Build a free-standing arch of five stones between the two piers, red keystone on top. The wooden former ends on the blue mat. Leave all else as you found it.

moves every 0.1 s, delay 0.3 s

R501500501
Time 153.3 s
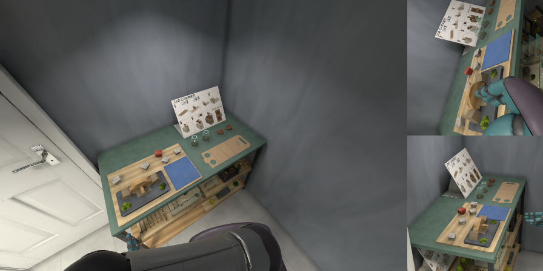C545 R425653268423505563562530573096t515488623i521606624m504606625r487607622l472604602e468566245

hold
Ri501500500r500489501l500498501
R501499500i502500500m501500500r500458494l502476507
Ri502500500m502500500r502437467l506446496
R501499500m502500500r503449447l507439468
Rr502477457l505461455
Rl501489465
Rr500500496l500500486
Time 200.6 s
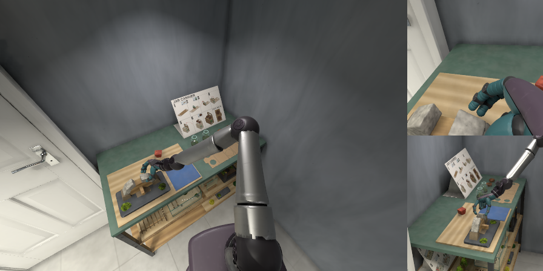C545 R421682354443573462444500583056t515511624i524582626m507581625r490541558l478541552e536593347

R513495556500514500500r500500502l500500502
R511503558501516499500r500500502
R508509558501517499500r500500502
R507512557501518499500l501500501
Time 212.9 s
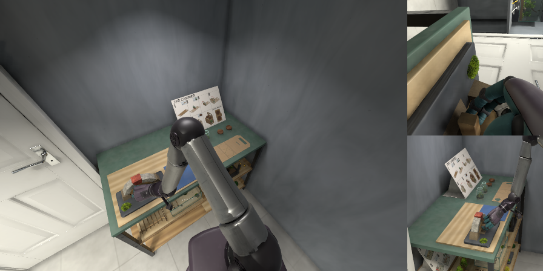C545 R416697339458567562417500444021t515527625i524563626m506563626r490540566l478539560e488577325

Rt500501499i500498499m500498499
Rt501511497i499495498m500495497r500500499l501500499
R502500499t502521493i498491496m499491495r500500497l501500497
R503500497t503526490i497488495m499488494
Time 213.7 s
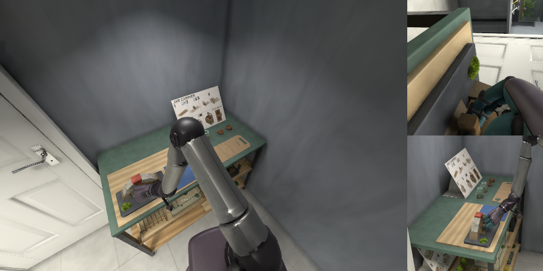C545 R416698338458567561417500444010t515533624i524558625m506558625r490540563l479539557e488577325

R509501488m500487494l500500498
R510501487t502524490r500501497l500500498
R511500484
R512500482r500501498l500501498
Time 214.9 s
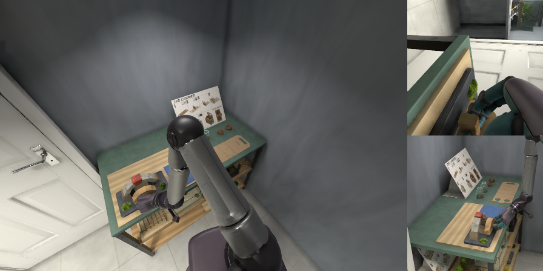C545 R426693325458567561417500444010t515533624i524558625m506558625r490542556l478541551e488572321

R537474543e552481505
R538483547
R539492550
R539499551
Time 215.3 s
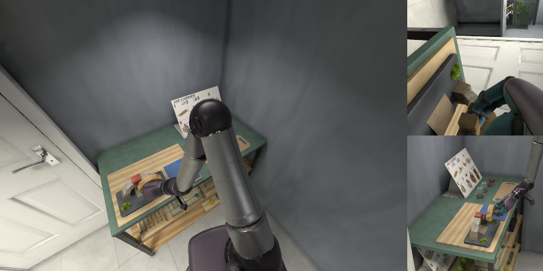C545 R436678335458567561417500444010t515533624i524558625m506558625r490542556l478541551e503558318

R538508550
R537516549
R534525546
R532532541
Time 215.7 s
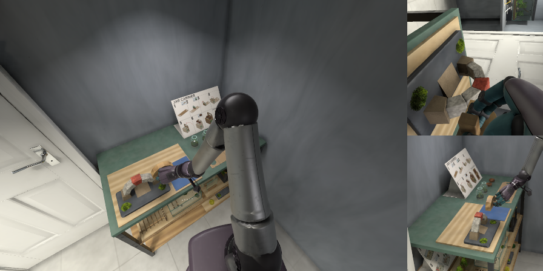C545 R449676353458567561417500444010t515533624i524558625m506558625r490542556l478541551e519556321

R525538532
R518539522
R510532512
R505523505
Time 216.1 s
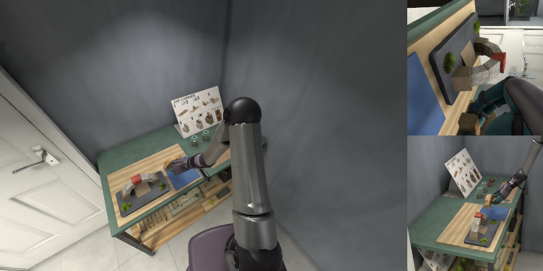C545 R462687370458567561417500444010t515533624i524558625m506558625r490542556l478541551e526567333

R502511501
hold
R501500499
hold
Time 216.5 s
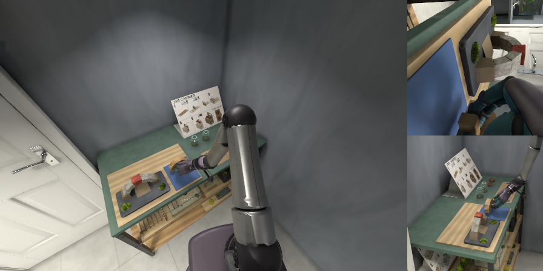C545 R464696374458567561417500444010t515533624i524558625m506558626r490542556l478541551e526575339

hold
R500504499
R500509499500500501500
R501511499
R501510500
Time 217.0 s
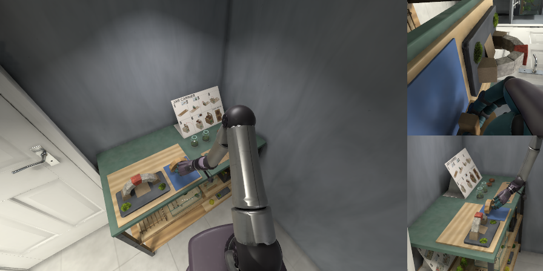C545 R464697374458567561417500444010t515533624i524558625m506558626r490542556l478541551e526576339

R501508500
R501506499
hold
hold
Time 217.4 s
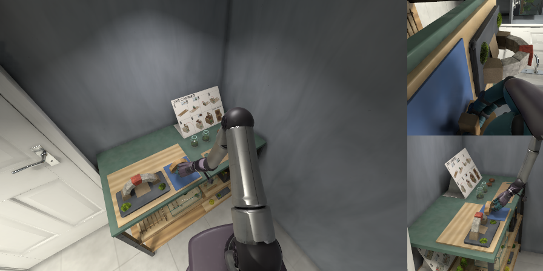C545 R464701374458567561417499444010t515533624i524558625m506558626r490542556l478541551e526579341

hold
Rt501513496i499493498m500493497
R501498499t501500500i500499500m500499500
R502496498t500498500i500502500m500502500
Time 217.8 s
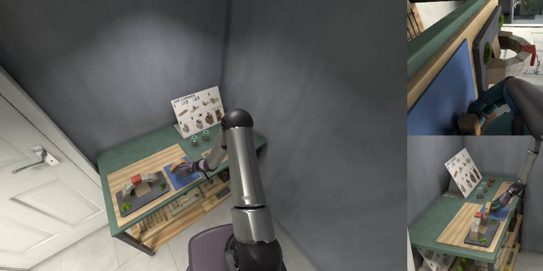C545 R464702374458567561417499444010t515533624i524558625m506558625r490542556l478541551e526581342

R503494497t500496500i500504500m500504500
R504488495t499491499i500512499m500512499r500499502l500499501
R505481492t499478499i500521499m500523499r501497503l501498505
R506472491t500470500i500531500m500531500r500499506l500499504
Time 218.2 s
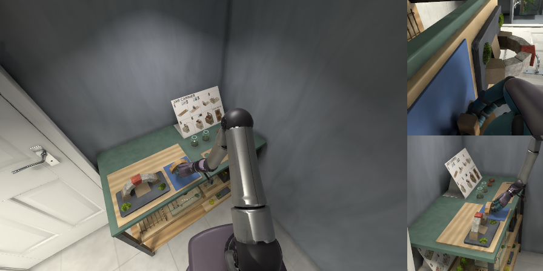C545 R465702373458567561417499444015t516530624i524560626m507560626r490542556l478541551e526581342

R506465491t500468500i500531501m500532501
R506461492t500478499i500522500m500525500r500499503l500500502
R505459494t500489498i500510498r500500502
R503462496i500505498r500500502
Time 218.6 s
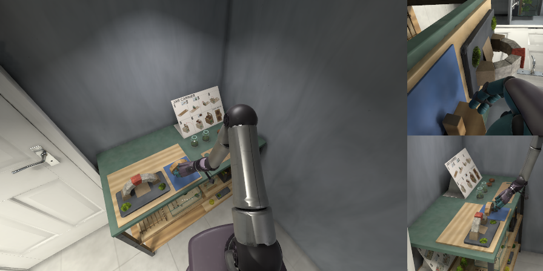C545 R466694371458567561417499444068t515505624i524587626m507588626r490540561l478540555e527575339

R502466497r500501503l501500502
R501475498t500499500r500500502
R501483498r500500502
R501491499l500500502
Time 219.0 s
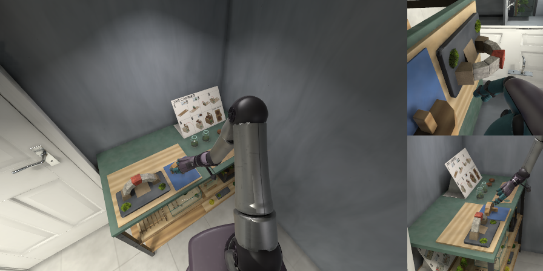C545 R467679369458567561417499444096t515488623i524605624m507607626r490540564l478539557e529561328

hold
hold
hold
hold
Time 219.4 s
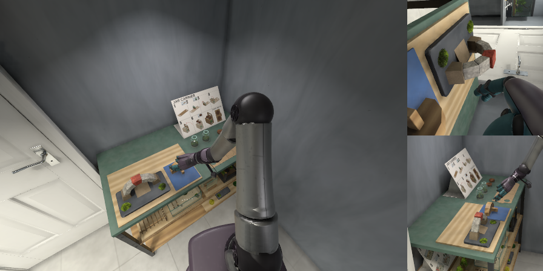C545 R468675369458567561417499444096t515488623i524605624m507607625r490540566l479539559e529558325

hold
hold
hold
hold
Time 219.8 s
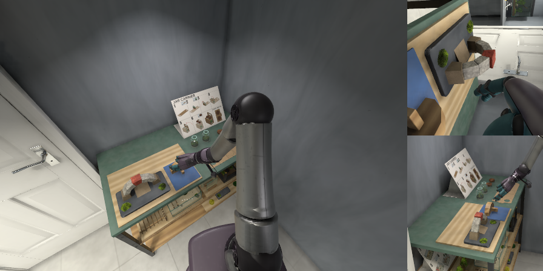C545 R468675369458567561417499444096t515488623i524605624m507607625r490540566l478539560e529557325

hold
hold
hold
hold
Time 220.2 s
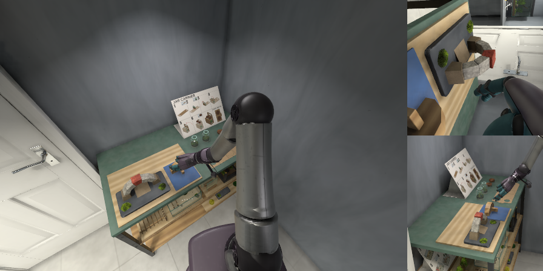C545 R468675369458567561417499444096t515488623i524605624m507607625r490540566l478539560e529557325

done
